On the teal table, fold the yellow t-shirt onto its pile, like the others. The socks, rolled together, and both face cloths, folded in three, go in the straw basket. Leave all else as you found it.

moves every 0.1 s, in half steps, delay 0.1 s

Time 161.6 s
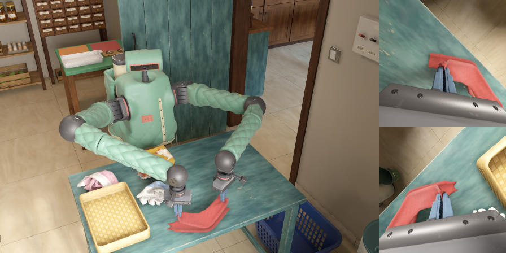C533 R487795544500600501400500506004e374714597 L537795566500600500440500420003e584741685

L503496503
L503496503
hold
hold
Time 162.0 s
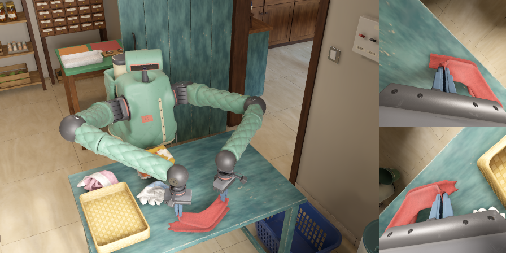C533 R488795544500600501400500506004e375714597 L538795566500600500440500420003e584741685

hold
R501500504 L499500504
R501504504500500498500 L499504504
R499508504 L499508504498498500500
R497512505499500496500 L499512504
R499516506499500496500 L498516507497500503500e498518492
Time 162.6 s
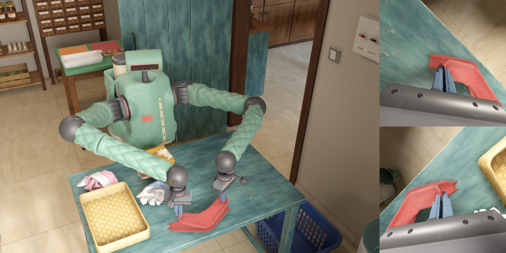C533 R488796544501600501400501506004e374715597 L537796567500600499440500420003e585741685

R499518506499500496500 L498520509497500503500
R498520509499500496500 L498520509495500503500
R498522509499500494500 L498522509495500503500
R496522509499500494500 L498520509495500505500
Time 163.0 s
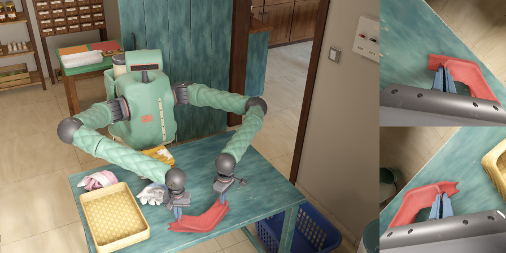C533 R487801545504600500400504506004e371718596 L537801568498600496440496420003e587744688

R496520507501500494500 L498520509
R496520509501500494500e502520491 L498520509495500503500
R498518511498500492500 L496520509495500503500
R497518511498500492500 L497520511493500506500
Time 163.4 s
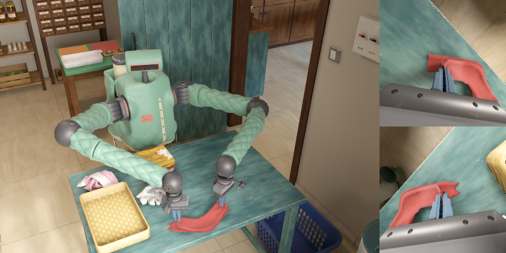C533 R486806546508600500401508506004e368720596 L536806569496600494441492420003e589747689

R494520510501500494500 L495520512493500506500
R496520509501500494500 L497520511495500505500
R498518509499500494500 L498520509495500503500e501518498
R498518507499500494500 L499518506495500503500e502516500
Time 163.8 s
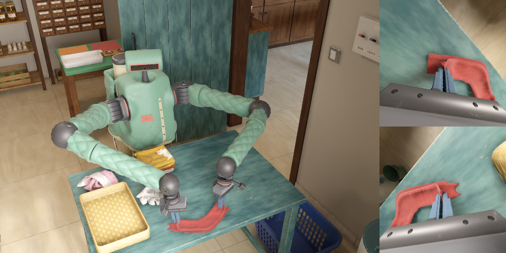C533 R486811548513599500401513506004e365722595 L535810570492599490441487420003e593751692

R498516507499500494500 L499514506495500503500e501524496
R499510504 L499510506e498524492
R501506504500500498510 L499506504498500500511
R497500503 L501500506
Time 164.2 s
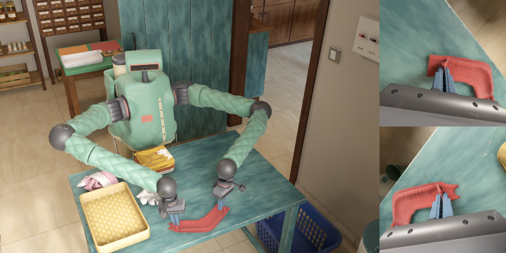C533 R485815549517599499402517506004e362724595 L535814571490599487441484421003e595753694

R491496504500500500524 L507498511498500500525
R486492503 L510494514
R484492504500500500512 L512494516500500502512
R483494504 L510494516
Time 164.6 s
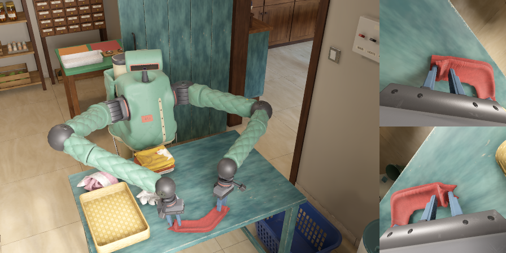C533 R484815549517598499402517506028e360725595 L536815573490598486441483421028e596753695

R481494505500500500504 L511494518500500500504
R478494503 L513494521
R478494503 L516494525
R478494503 L521494526
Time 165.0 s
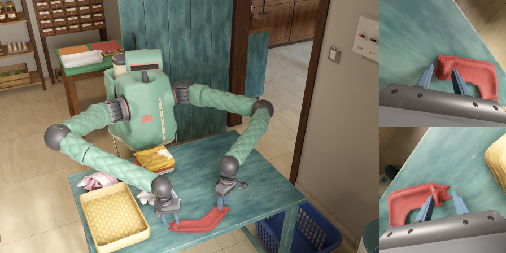C533 R479814549517598499402517506044e356725596 L538814576490598486441483421044e599753699

R483492504 L519490528e509500512
R486486503 L519482528
R495480503500500500506 L519470526
R500472502e516492498 L518454524
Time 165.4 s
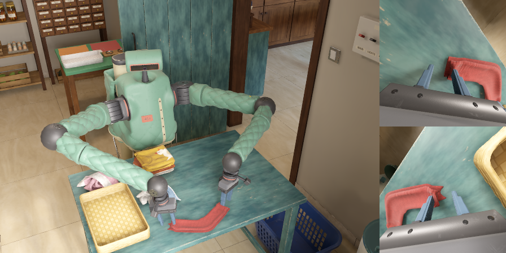C533 R476813549517598499402517506044e352725597 L542812581490598486441483421044e602752704

R507470502500500500510e522492497 L518440524
R513470501 L519430526
R513478503 L514434525
R509484502 L510452516
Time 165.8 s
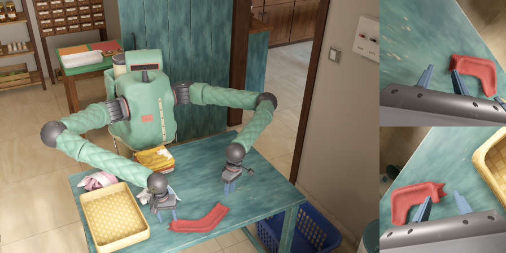C533 R477808549518598499402518506054e353722598 L546802586490598486441483421044e605747709

hold
hold
R500498502
R502498501
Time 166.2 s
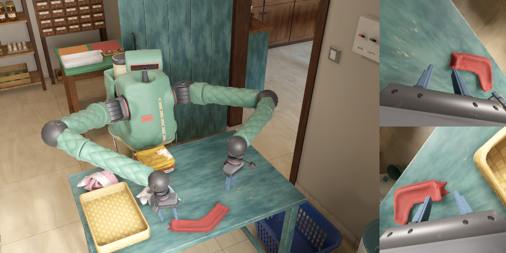C533 R478807549518598499402518506054e354722598 L547796588490598486441483421044e606745711

R505498503
R509500502500500498500
R515506501499500496500
R518510500499500496497
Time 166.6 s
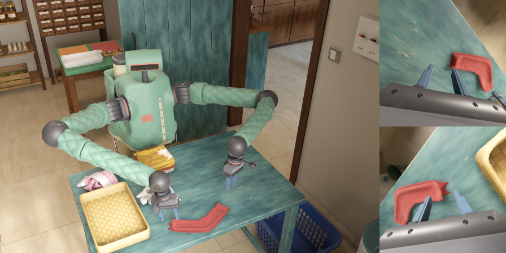C533 R479807549518598499402519506054e355722597 L547796588490598486441483421044e606745711

R516512500499500496497
R514512499
R510512500
R509514502
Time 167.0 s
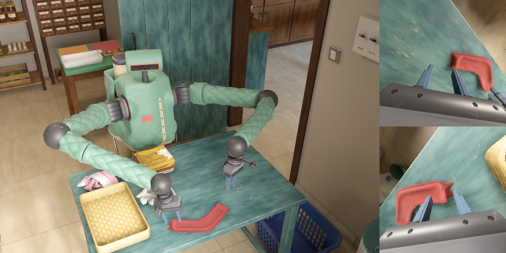C533 R482810548521598499402521506051e357724596 L547796588490599486441483421044e606745711

R505516503
R503518503
R502514501
R501508504
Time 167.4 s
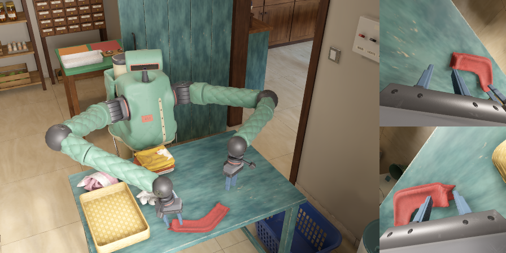C533 R483814548521598499402521506051e358725596 L547796588490598486441483421044e606745711

R500502502
hold
hold
R501496504
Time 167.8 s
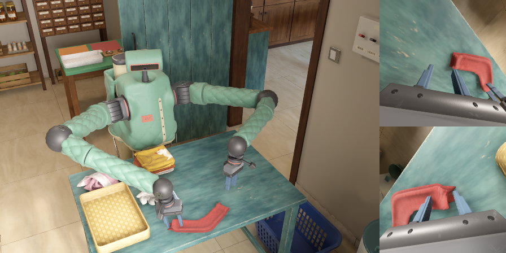C533 R483816548521598499402521506051e358726595 L547796588490598486441483421044e606745711

hold
R500498502
R500500502
R500504502
R501504504
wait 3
R502504501500500498495
hold
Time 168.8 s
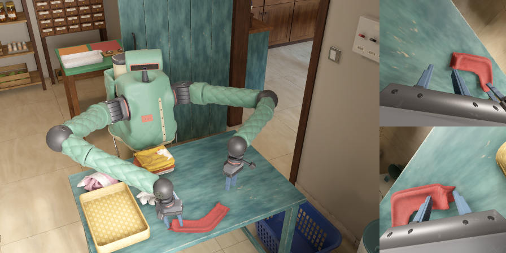C533 R483816548520598499402520506051e359726595 L547796588490598486441483421044e606745711

R505504503500500498490
R507502502
R509502502500500500494
R509502502
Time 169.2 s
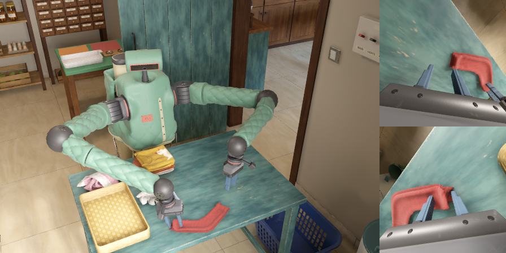C533 R484816548520598499402520506036e359726595 L547796588490599486441483421044e605745711

R507500502500500498496
R507500502
R507500502500500498494
R507500502
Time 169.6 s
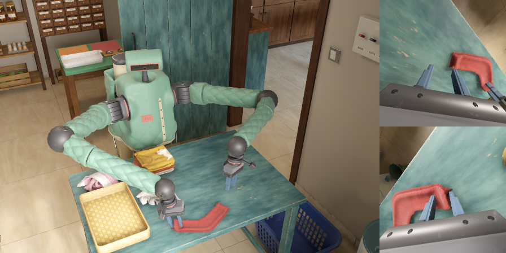C533 R485816548521598499402521506026e360727595 L547796588490599486441483421044e606745711

R506500501500500500495
R506500501
R507500502500500500496
R507500502
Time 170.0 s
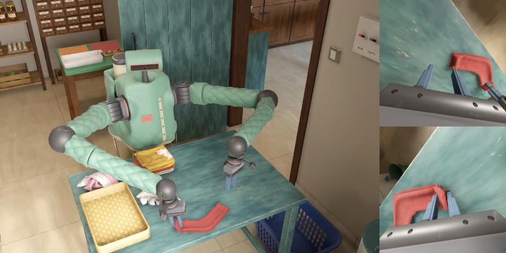C533 R487817548520598499402520506018e362727594 L547796588490598486441483421044e606745711

R507500502500500498494
R506500501
R506500501500500500496
R507500502
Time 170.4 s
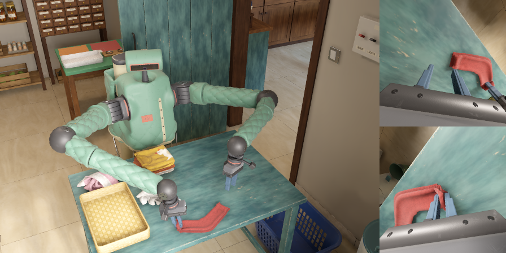C533 R488817548521598499402521506009e362727594 L547796588490598486441483421044e606745711

R507500502500500500497
R507500502
R505500503
hold
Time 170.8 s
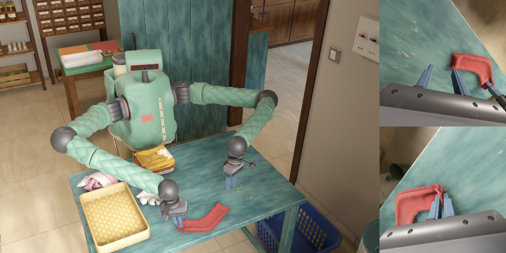C533 R489817548521598499402521506007e364727594 L547796588490598486441483421044e606745711

R502500501
hold
hold
hold
R500502502
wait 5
R499500504
hold
R500502502
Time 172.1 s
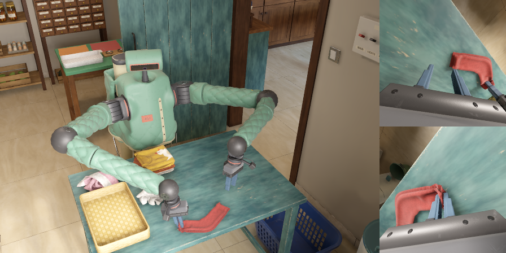C533 R489817548521598499402521506007e364727594 L547796588490598486441483421044e605745711

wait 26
R499500502
hold
R500502502
hold
hold
hold
hold
hold
hold
hold
hold
hold
hold
hold
hold
R500498502
R499496502499500502500
R499494502499500506500
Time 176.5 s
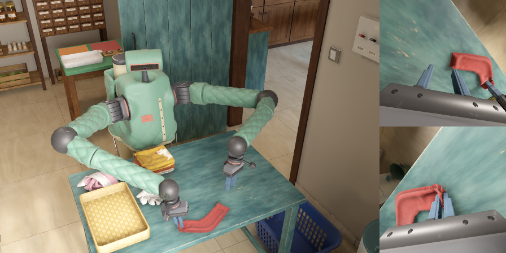C533 R489817548521598499402521506007e364727594 L547796588490598486441483421044e605745711

R501490504500500510500
R503488503501500512500
R502484501499500515500
R502484501500500518500
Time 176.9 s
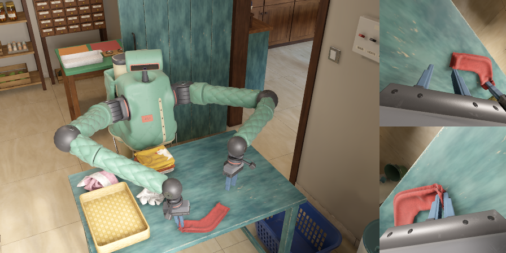C533 R490816548514599500401514507007e367725594 L547796588490599486441483421044e606745711

R503484503501500522500
R503484503502500524500
R504484501500500527500
R506484501501498529500
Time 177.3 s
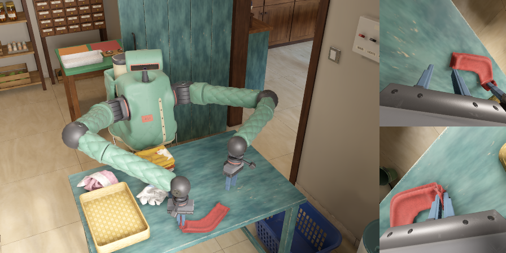C533 R490813548495600501400495507007e380720595 L547796588490598486441483421044e606745711

R507484502502498533500e588508497
R507484502502500534500e589524493
R509488502503500536500e596528495
R511492502503500536500
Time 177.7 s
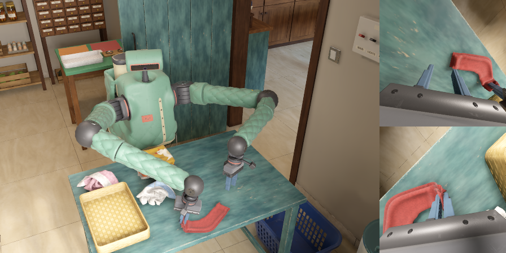C533 R492810548475597502403475506006e390720595 L547796588490598486441483421044e606745711

R511494502500500535500
R511494502500500533500
R509496502502500533500
R511498502502500533500
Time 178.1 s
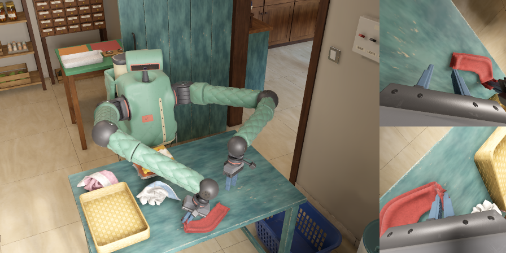C533 R494810548452588503413452505006e407721596 L547796588490598486441483421044e606745711

R510500500501500531500
R510498500501500529500
R508498500502500524500
R506500501501500520490
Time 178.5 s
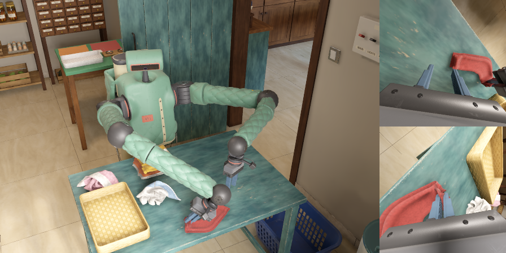C533 R497810548434575504425434505006e423724599 L547796588490598486441483421044e606745711

R504502501500500518500
R502504501500500516500
R502504501501498514500
R500506500501498512500
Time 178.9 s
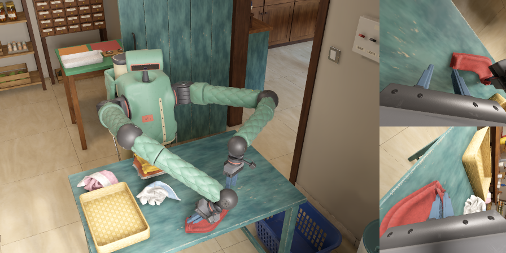C533 R499811548425566505434425504005e432728601 L547796588490598486441483421044e606745711

R500504500500500508500
R500502502499500506500
R499500502
hold
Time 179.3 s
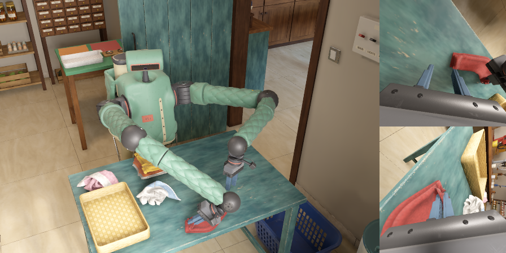C533 R499812548421562504438421504005e437731602 L547796588490598486441483421044e606745711

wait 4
R494498499
hold
hold
hold
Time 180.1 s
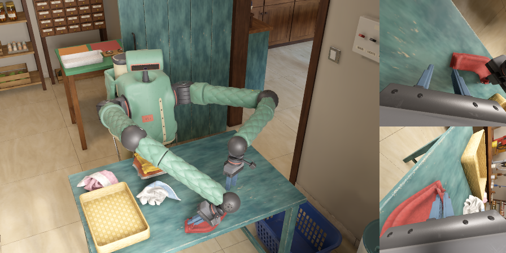C533 R499813547421562504438421504005e437731602 L547796588490598486441483421044e606745711

R496496501500500500510
R494492501500500500513
R496490501
R500488502
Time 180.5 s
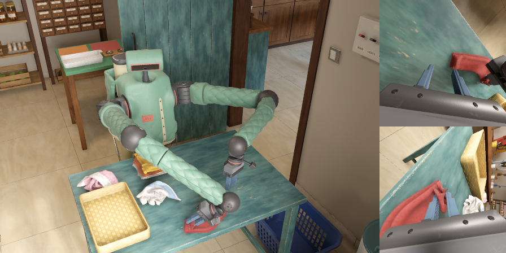C533 R498812547421562504439421504018e436730602 L547796588490598486441483421044e606745711

R509486502e535518510
R516480500e543516514
R523476501501500496500e540518513
R522478499500500492505
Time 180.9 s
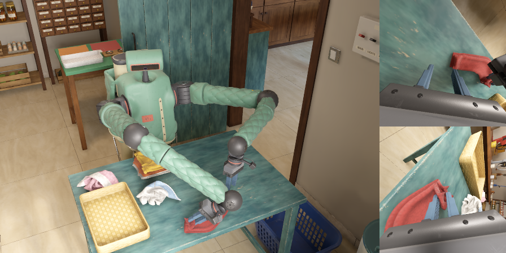C533 R502808547422562505438422503018e440729604 L548796588490598486441483421044e606745711

R512482499500500490500
R502486501500500490509
R496488501499500486500
R496486501498500482504
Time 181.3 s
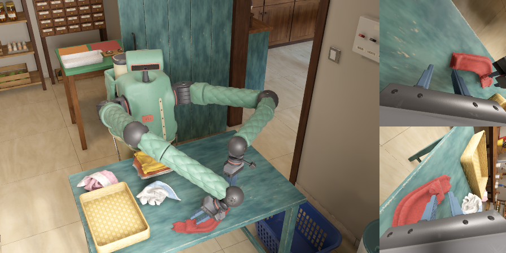C533 R504806547427568504432427504028e438726604 L547796588490598486441483421044e605745711

R498482500499500478500
R499482502498500476505
R496486501498502476500
R496488501498502476504
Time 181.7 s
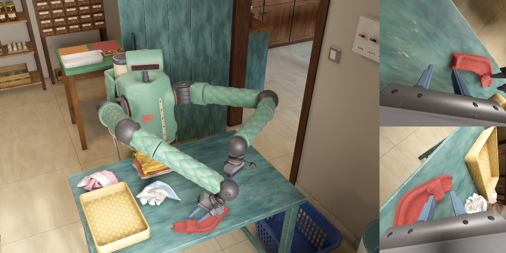C533 R504803547438578503422437505037e431723602 L547796588490598486441483421044e606745711

R498492500500500475500
R498494500498500474504
R496498501498500474500
R494496501499500471504
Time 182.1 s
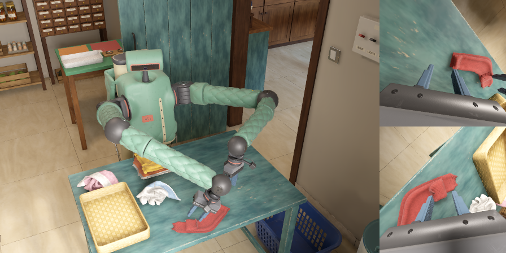C533 R504802547453588503412453506045e420719600 L547796588490598486441483421044e606745711

R492498502499500471500
R492496502499500469503
R490498502499500469500
R488498501498500467503e443510487
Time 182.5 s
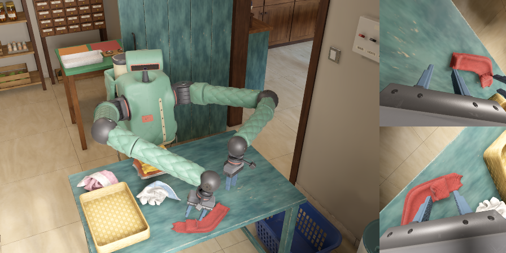C533 R503802547472596502404472506052e407718597 L547796588490598486441483421044e606745711

R488500501498500467500e441514488
R488498501498500467503e437522487
R486498501498500466500
R486498503498502466503
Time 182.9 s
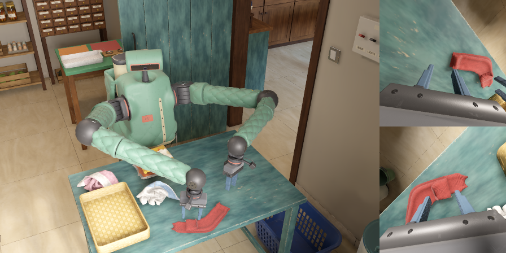C533 R501803547498600500400498506058e387719595 L547796588490598486441483421044e606745711

R484500504498502466500
R486500503498500466500
R488500501497500472500
R492498502499500480500
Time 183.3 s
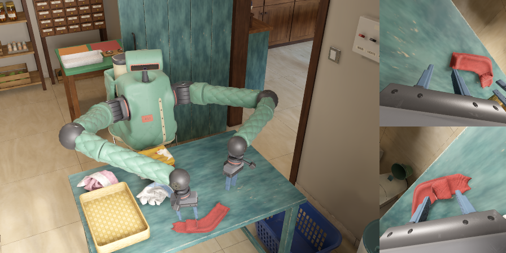C533 R498803547519598499402519506061e373722594 L547796588490598486441483421044e606745711

R497498505500500490500
hold
hold
hold
hold
